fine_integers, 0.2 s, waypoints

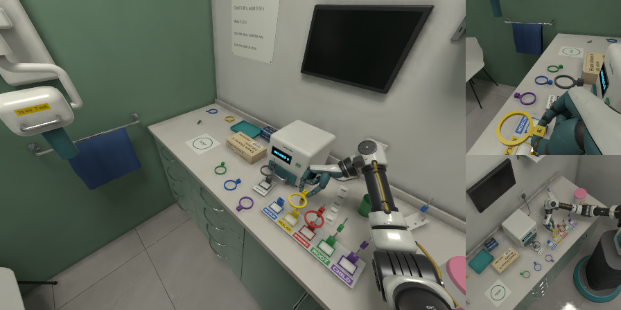R 498 -277 147, -37 48 -80, 76 64 4, 4, tips 16 32 124, 16 60 125, 7 44 66, -10 41 59, -21 40 54. Base. Camera 77 -8 669, 77 -2 -64, -3 -100 0
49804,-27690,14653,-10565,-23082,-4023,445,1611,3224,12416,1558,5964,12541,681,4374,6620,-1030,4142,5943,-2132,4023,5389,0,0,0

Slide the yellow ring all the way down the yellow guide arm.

49823,-27712,14071,-10568,-23095,-4027,0,1624,3689,12302,1565,5532,12420,676,4379,6640,-1041,4140,5937,-2085,4024,5401,-4,5,2
